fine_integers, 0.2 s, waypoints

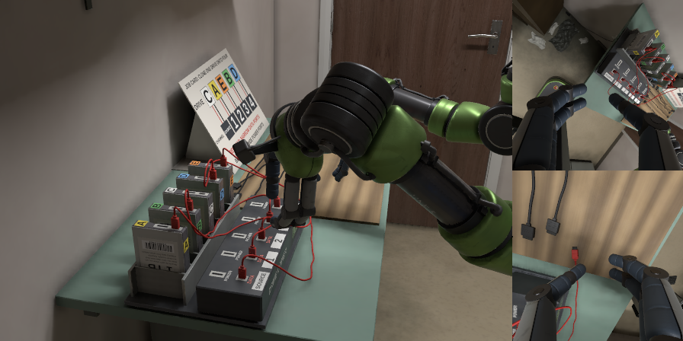R 481 -359 94, -2 -5 -100, -91 -41 4, 32, tips 0 -26 146, 12 24 147, -12 24 147. L 467 223 323, 27 -27 -92, 52 -77 38, 32, tips 0 25 146, 12 -24 147, -12 -23 147. Base. Camera 314 878 690, 25 -87 -43, -96 -26 -2
48121,-35926,9356,25917,-16706,135,3249,0,-2568,14551,1151,2413,14652,-1152,2369,14667,46700,22270,32305,26543,8345,2549,3150,0,2507,14561,1151,-2373,14664,-1152,-2333,14672,0,0,0

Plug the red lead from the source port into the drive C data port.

48507,-35821,9156,26129,-16363,133,3232,0,-2617,14585,1152,2353,14638,-1152,2338,14671,46704,22295,32291,26502,8341,2468,3193,0,2520,14593,1151,-2409,14673,-1152,-2406,14680,-20,72,10
